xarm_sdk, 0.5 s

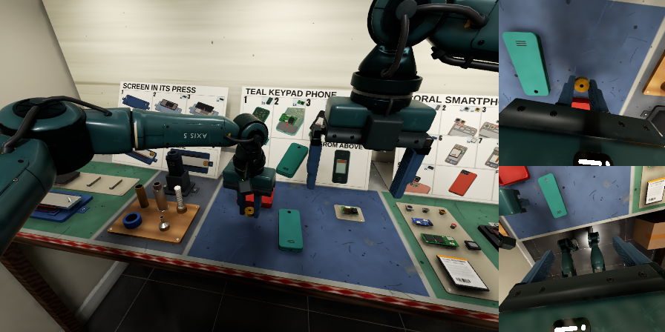R 407 -89 226, 0 0 -100, 0 -100 0, 110. L 520 87 42, 1 -1 -100, 14 99 -1, 25. Base. Camera 118 16 418, 84 15 -52, 18 -98 0
right.set_servo_cartesian([407.2, -88.8, 226.5, -180.0, 0.0, 0.0])
right.set_gripper_position(850)
left.set_servo_cartesian([520.4, 87.1, 42.2, -179.6, 0.4, 171.7])
left.set_gripper_position(197)
base.move(0.0, 0.0, 0.0)

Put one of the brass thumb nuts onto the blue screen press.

right.set_servo_cartesian([407.0, -88.6, 226.6, -180.0, 0.0, 0.0])
left.set_servo_cartesian([516.4, 197.9, 119.7, -179.4, 0.1, 215.1])
left.set_gripper_position(121)
